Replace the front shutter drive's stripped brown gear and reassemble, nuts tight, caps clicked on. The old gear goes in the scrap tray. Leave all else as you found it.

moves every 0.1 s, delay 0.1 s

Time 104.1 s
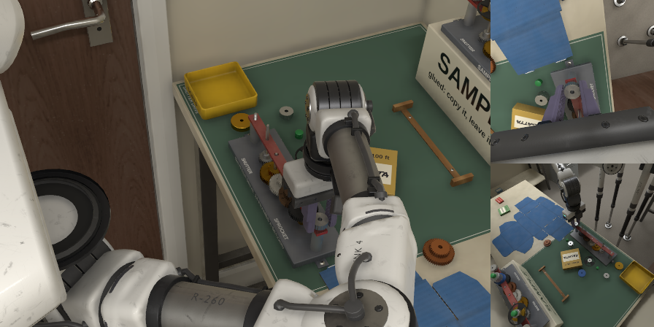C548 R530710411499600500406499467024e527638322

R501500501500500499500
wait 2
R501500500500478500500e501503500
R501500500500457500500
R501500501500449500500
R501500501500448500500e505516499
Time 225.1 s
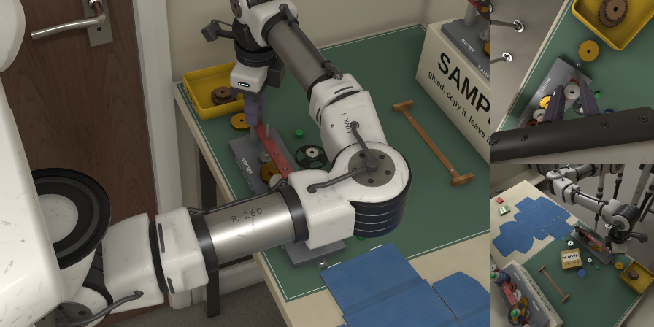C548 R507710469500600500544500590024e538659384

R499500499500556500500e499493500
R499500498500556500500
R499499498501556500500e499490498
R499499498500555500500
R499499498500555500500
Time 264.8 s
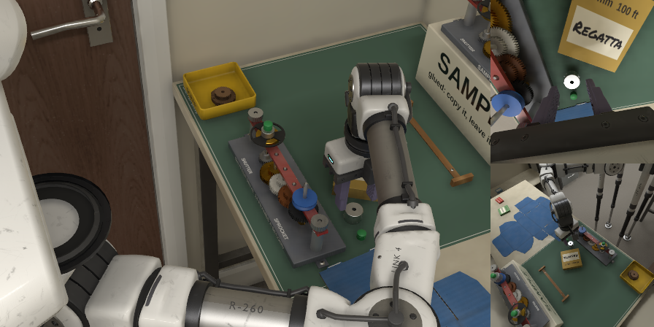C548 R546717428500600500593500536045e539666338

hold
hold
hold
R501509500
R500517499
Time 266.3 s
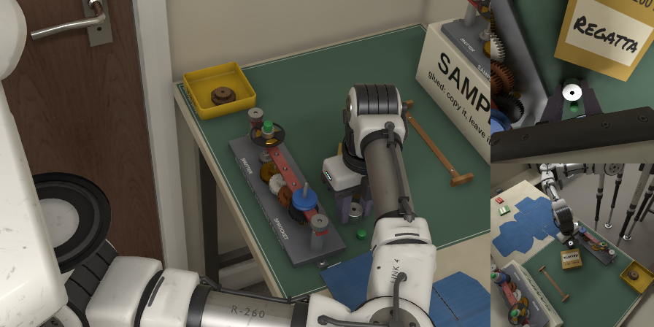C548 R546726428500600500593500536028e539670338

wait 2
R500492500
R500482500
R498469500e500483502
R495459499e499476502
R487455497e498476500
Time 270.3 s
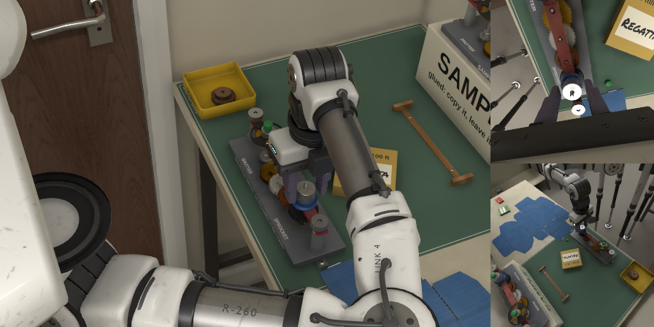C548 R525707423500600500593500535040e537659334

R504470499
R514474497
R531491494
R541510493
R539525493e500515493
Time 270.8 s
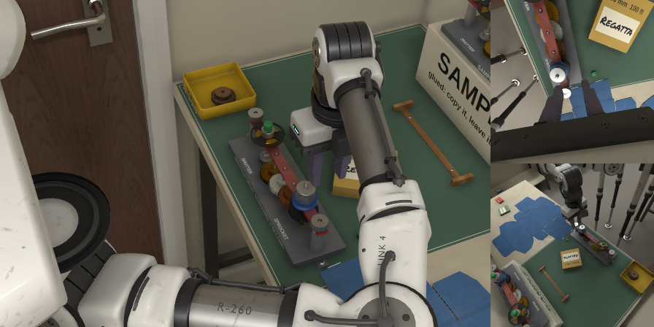C548 R535697421500600500593500535031e536654333

R532533494e500516494
R523538495e500519494
R515538497e500518495
R509533498
R504526499
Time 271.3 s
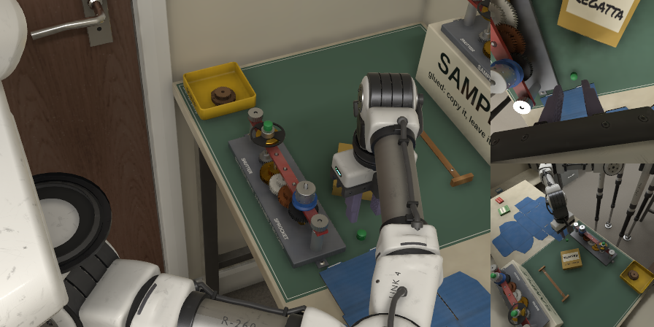C548 R548713419500600500593500536031e536664329

R501518500
R500511500
hold
hold
hold
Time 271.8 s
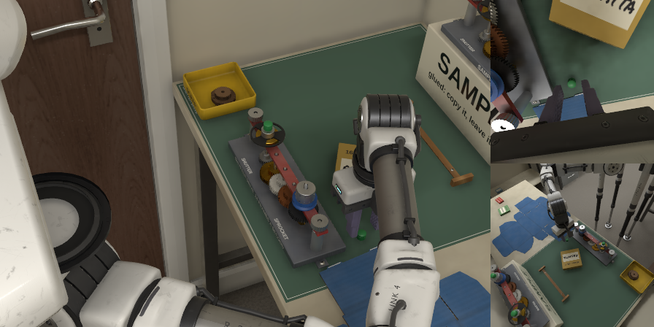C548 R549722419500600500594500535031e536669329

R499507500
R499513500
R500513500
R500509500
hold
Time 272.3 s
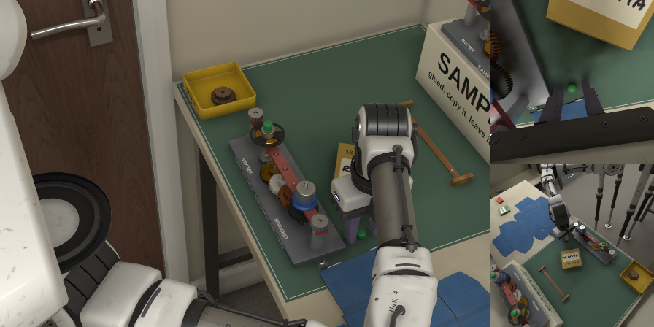C548 R549727419500600500594500535031e536671329

R500501500
R500500500500499500469
hold
hold
hold
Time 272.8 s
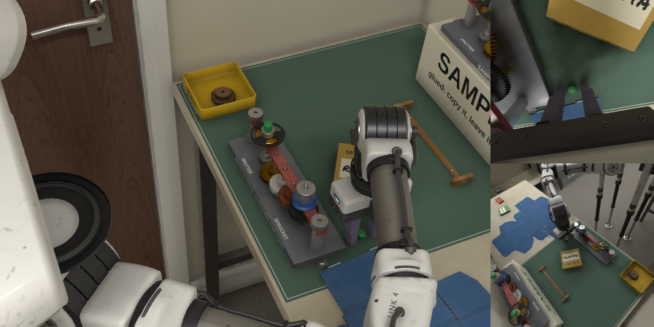C548 R549727419500600500593500536020e536672329

hold
hold
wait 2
R500492500
R500482500
R497469501e500481501
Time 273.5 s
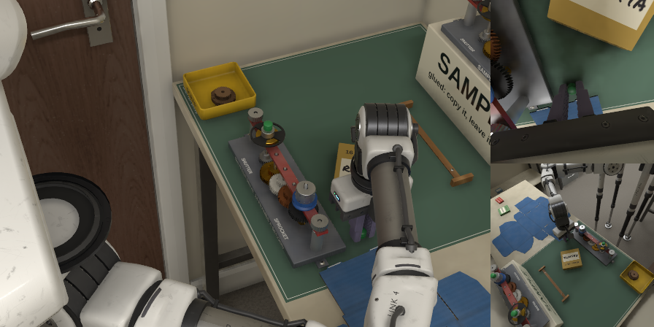C548 R549725419500600500593500536014e536671329

R492459502
R483455503
R474457505
R467464506e500477508
R464471507
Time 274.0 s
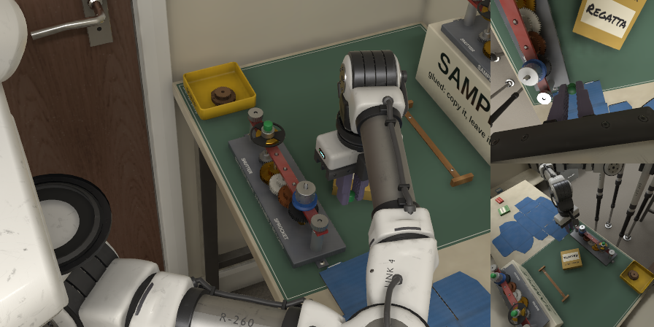C548 R540703420500600500593500536014e536660330

R466482507
R471492506
R482502503
R493509501
R499507501
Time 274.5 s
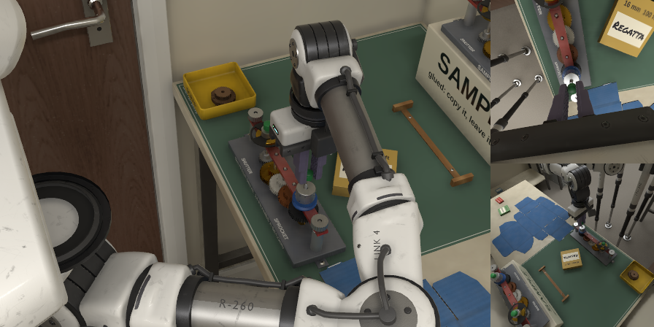C548 R525698423500600500593500536014e537654335

hold
R500500500
hold
hold
R500502500
R500503500
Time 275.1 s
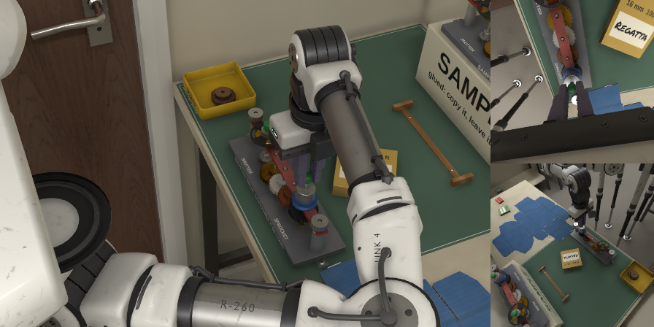C548 R525699423500600500593500536014e537655335

R500504500
R500505500
R500506500
R500507499
R500507500
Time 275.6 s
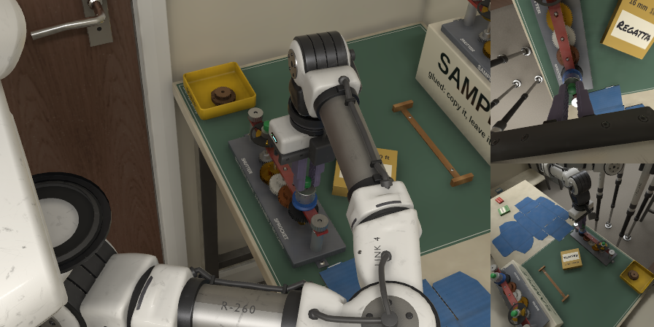C548 R525701423500600500593500536014e537657334

R500507500e499498500
R500510500
R500512500
R500512500
hold
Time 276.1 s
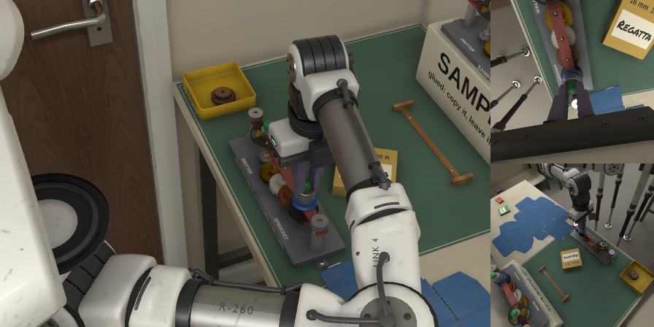C548 R525702423500600501593499536014e537656334

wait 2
R500507500
R500503500
R500500500
R500499500
R500498500
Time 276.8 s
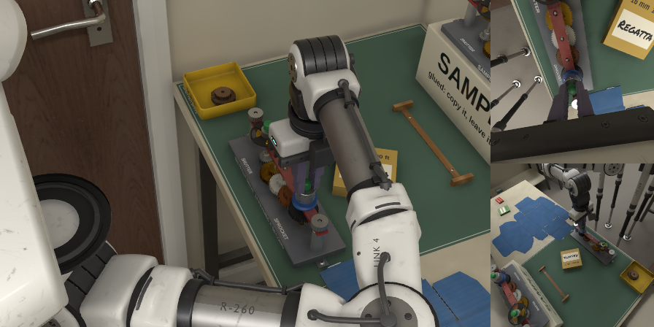C548 R525703423500600500593500536014e537657334

hold
hold
R500498500500500500512
hold
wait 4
R500497500
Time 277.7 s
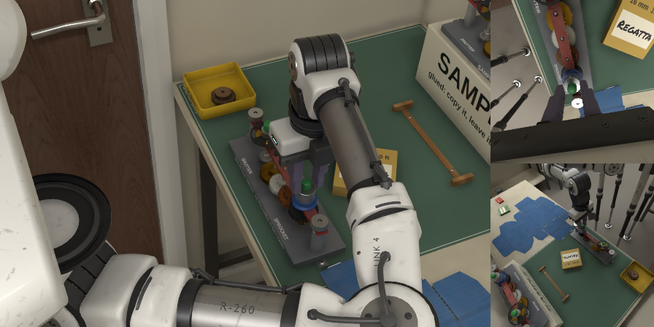C548 R525702423500600500593500536026e537656334

R500491500
R499481500500500500534
R499469499e494471500
R497460498e490460498
R494456496e490467498
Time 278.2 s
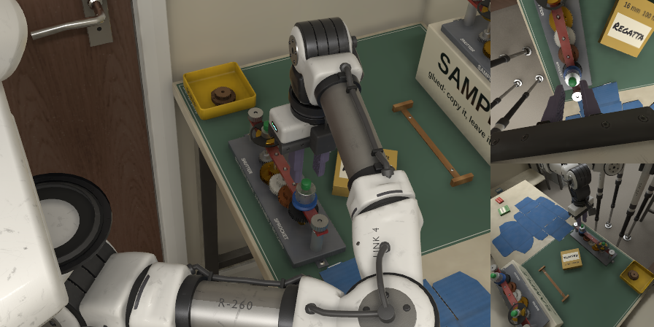C548 R525694423500600500593500536026e536650334

R492461494e492479499
R492469493e494486498
R494480495e496490498
R497491498e498495500
hold
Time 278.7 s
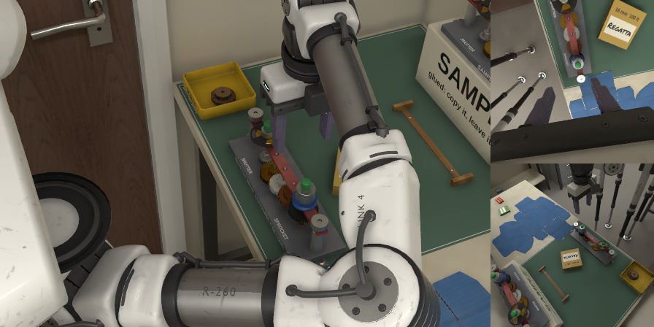C548 R521675420500600500593500536060e532638333

R500501500
hold
hold
hold
hold
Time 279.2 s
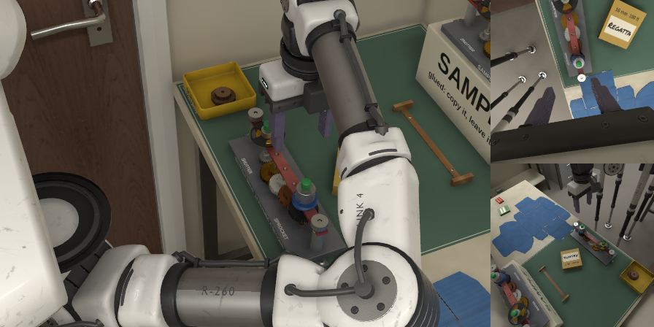C548 R521674420500600500593500536060e532638333

hold
hold
hold
hold
hold
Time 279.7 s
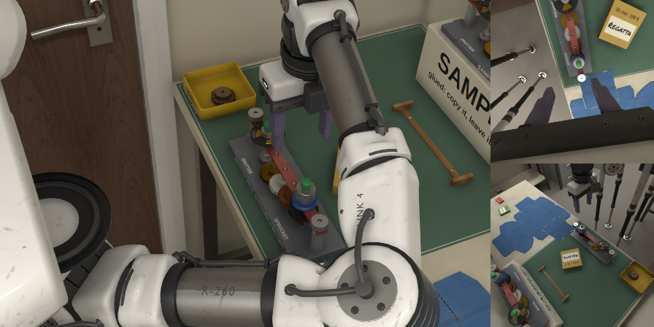C548 R521675420500600500593500536060e532638333

done
